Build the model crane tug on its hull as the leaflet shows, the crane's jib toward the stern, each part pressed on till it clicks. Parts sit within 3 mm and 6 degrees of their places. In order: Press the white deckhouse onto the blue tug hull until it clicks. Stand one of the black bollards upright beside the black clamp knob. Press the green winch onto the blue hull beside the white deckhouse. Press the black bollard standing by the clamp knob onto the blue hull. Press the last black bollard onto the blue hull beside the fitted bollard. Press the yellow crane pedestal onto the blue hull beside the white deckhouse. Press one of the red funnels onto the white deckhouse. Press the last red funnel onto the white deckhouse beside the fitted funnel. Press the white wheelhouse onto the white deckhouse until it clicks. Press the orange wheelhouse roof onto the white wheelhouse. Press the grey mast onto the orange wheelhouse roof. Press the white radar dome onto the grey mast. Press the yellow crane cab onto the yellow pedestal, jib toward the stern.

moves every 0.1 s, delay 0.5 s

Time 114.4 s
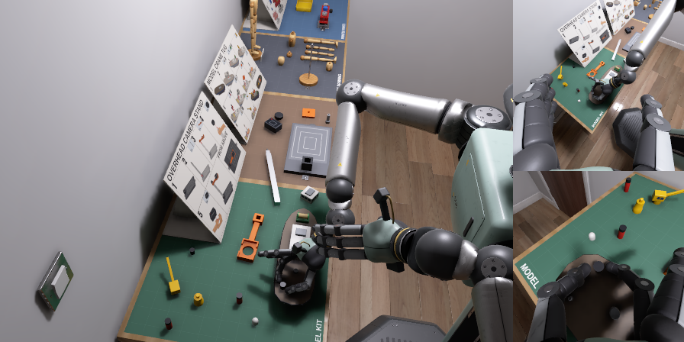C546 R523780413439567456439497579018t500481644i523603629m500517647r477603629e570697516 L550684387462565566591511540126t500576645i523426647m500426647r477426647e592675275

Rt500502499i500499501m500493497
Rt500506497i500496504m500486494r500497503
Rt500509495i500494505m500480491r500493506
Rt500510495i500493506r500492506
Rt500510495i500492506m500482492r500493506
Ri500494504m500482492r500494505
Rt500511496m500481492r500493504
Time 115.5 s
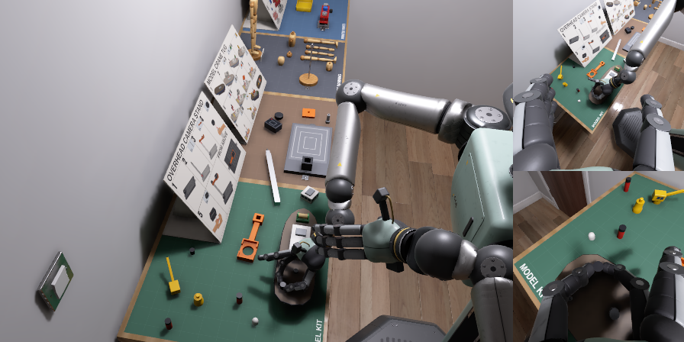C546 R522781413439567456439496579008t500486644i523593637m500512646r477595636e570697516 L550684387462565566591511540126t500576645i523426647m500426647r477426647e592675275

R501496500
Ri500500499
hold
Ri500500499
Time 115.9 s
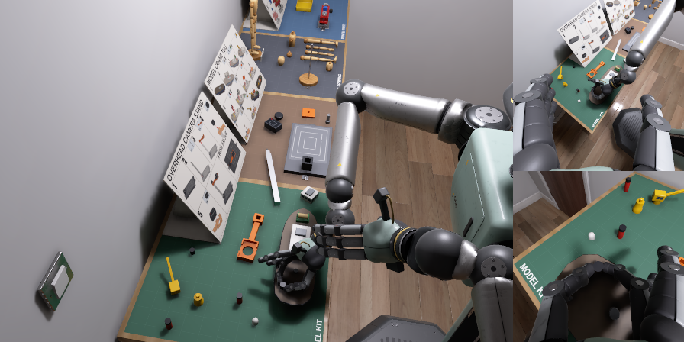C546 R523781413439567456439496579008t500486644i523586642m500512646r477586642e570697516 L550684387462565566591511540126t500576645i523426647m500426647r477426647e592675275

Ri500496502
Rt500508497i500496502m500485494r500502499
Rt500503499i500499501m500495498r500501500
R501498500t500499500i500502499m500501500
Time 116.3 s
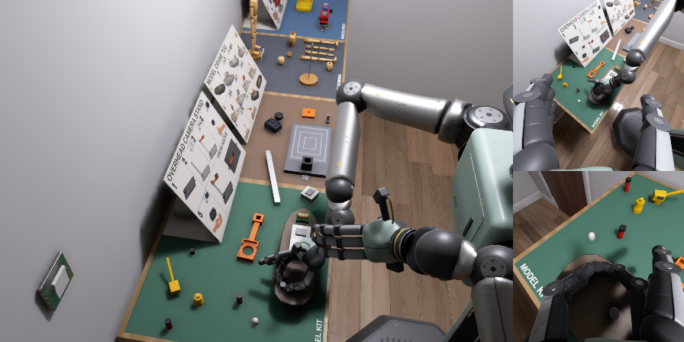C546 R522780413440567456439496579008t500486644i523583643m500512646r477586642e570697516 L550685387462565566591511540126t500576645i523426647m500426647r477426647e592675275

Rr500499500
R501498501t500499500i500502499
R502495502m500500499
R502490501t500497499i500502499m500502499r500504498
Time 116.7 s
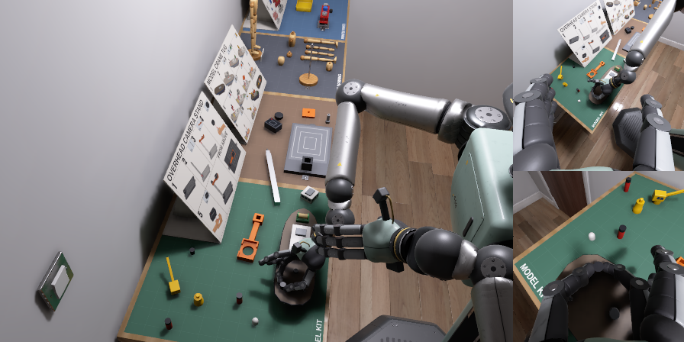C546 R522780413440567456439496579009t500486644i523581644m500513647r477587641e570697516 L550684387462565566591511540126t500576645i523426647m500426647r477426647e592675275

R502483501t500494500i500507496m500505499r500506496
R502480501i500513492r500511493
R501485501t500496500i500513491r500515489
Ri500510492r500513491
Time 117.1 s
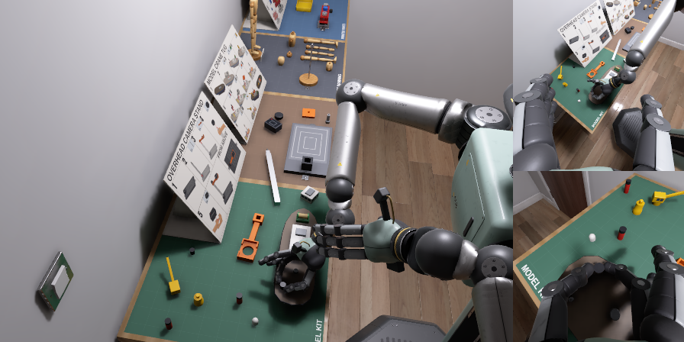C546 R522780413439566456439497579013t500484645i523583643m500515647r477583644e570697516 L550684387462565566591511540126t500576645i523426647m500426647r477426647e592675275

Rr500508494
Ri500508493r500505496
Rr500504496 Lt500495501i500504500m500504500r500504500
Rr500505496 Li500510502m500510502r500510502
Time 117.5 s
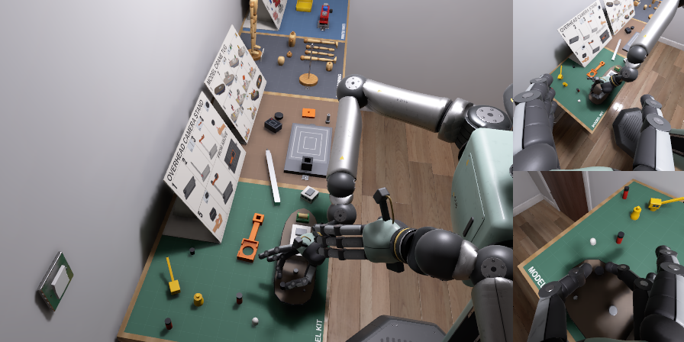C546 R523772413439566456439497579022t500479645i523593637m500519646r477587641e570692516 L550684387462565566591511540126t500576645i523426647m500426647r477426647e592675275

Ri500504496r500505495 Lt500477506i500519505m500527506r500527506
Lt500476506i500520504m500527505r500527505
Rr500502498 Lt500477504i500518502m500527503r500527503
Ri500502498 Lt500483501i500512500m500518500r500527500
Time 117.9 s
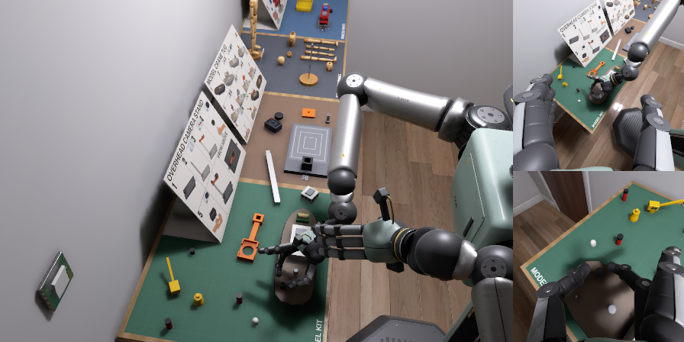C546 R522772413439566456439497579024t500478644i523599632m500520646r477597634e570692516 L550685387462565566591511540126t500575645i523427647m500427647r477427647e592675275

Lt500487500i500509499m500514499r500526498
Lt500488498i500509498m500510497r500526495
Lt500486497i500508498m500508497r500525494
Lt500484495i500508497m500507496r500524491
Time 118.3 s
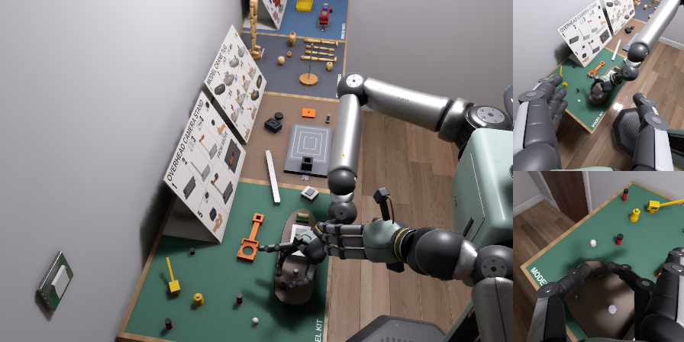C546 R523772413439566456439496579024t500478644i523600632m500520646r477601630e570692516 L550684387462565566591511540088t500557650i523445651m500451652r477451652e592675275

Lt500487495i500506497m500506497r500523489
Li500504498r500522487
Lr500518487
Lr500513488
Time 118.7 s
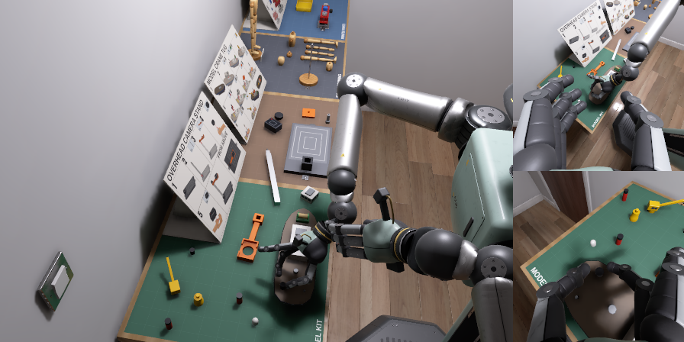C546 R523772413439566456439496579024t500478644i523599632m500520646r477602629e570692516 L550684387462565566591511540055t500541650i523458649m500469650r477481649e592675275

Lr500508490
R502496500 L502500502499500500500r500505491e492501503
R502491500 L502500502498500501500r500504492e479506509
R501487501 L502499502r500503492e469514513
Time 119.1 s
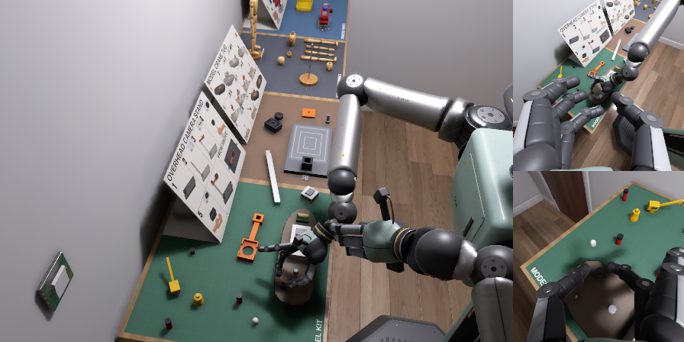C546 R523772413439566456439496579024t500478644i523599632m500520646r477602629e570692516 L550684387462565566591511540034t500527645i523465646m500475647r477509637e592675275

R500484501 L501499500501500499500r500502492e470521514
R501473501 Lr500502492e480517509
R502459501 Lr500501492
R502449503e504460499 Lr500501492
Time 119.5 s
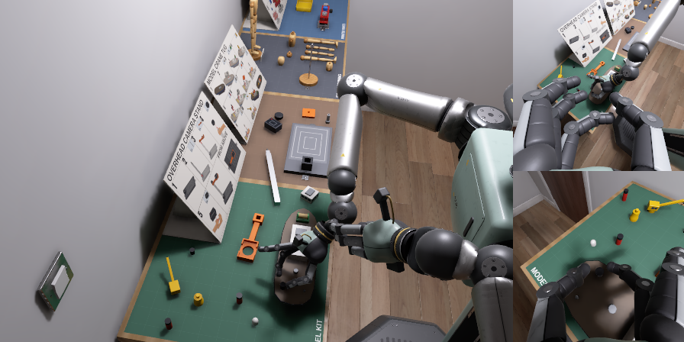C546 R523771413439566456439496579024t500478644i523599632m500520646r477602629e570691516 L550685387462565566591512540033t500526645i523465646m500476647r477519624e588676277

R502441505500501499500e508455500 L502497502r500500492
R501437508500503499500e512455502 L498492506500499500500r500500492
R499439513500504499500e516459504 L491486511499498499500r500499492e482485515
R497441520500505499500 L481485520499497498500r500499492e479476520
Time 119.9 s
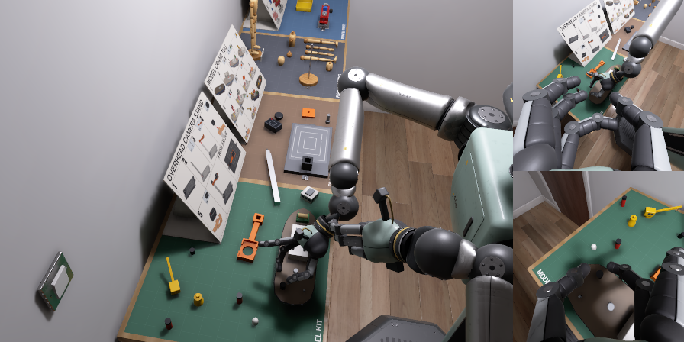C546 R522762413439566456439497579024t500478644i523599632m500520646r477602629e571683517 L550685387463565566591511540033t500526645i523465646m500476647r477522614e580682281

R497445529501507499500 L472487528498495498500e477470525
R495452540501510499500 L463490535498494497500e477466530
R494464549500512498500 L457494538498494497500e481465532
R493480552500513498500 L453499538498494497500e485466532
